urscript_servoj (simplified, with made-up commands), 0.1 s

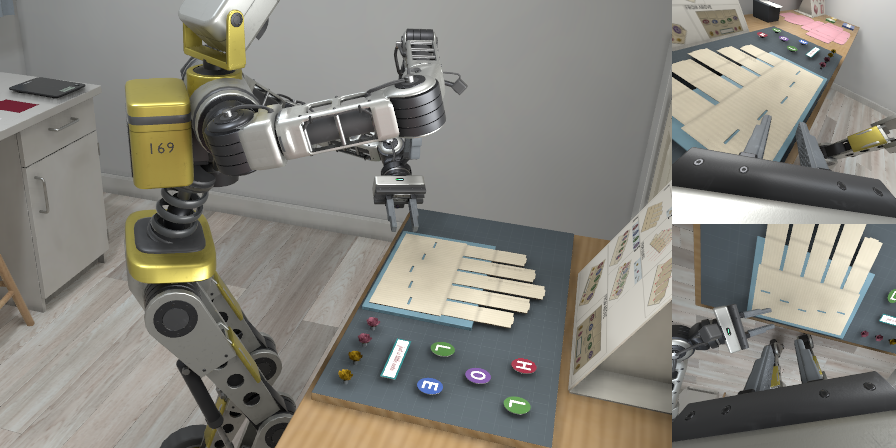R joints 107 25 -90 97 -74 95 -103, 421 -61 267, 1 0 -100, -8 -100 0, 30. L joints 49 31 -65 85 -67 56 -72, 434 -17 76, -14 -87 -47, -99 15 0, 36. Torso joints 390. Base. Camera -120 -1441 817, 24 86 -44, 97 -26 3
right: servoj([1.8710, 0.4308, -1.5782, 1.6930, -1.2978, 1.6530, -1.7893])
right: rq_move(186)
left: servoj([0.8556, 0.5495, -1.1386, 1.4898, -1.1655, 0.9738, -1.2564])
left: rq_move(173)
set_torso([0.390])
set_base([0.000, 0.000, 0.0000])

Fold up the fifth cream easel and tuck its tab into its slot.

right: servoj([1.8207, 0.5492, -1.6190, 1.7281, -1.3728, 1.6174, -1.8137])
right: rq_move(239)
left: servoj([0.8238, 0.4998, -1.1554, 1.4352, -1.1835, 0.9470, -1.2977])
left: rq_move(255)
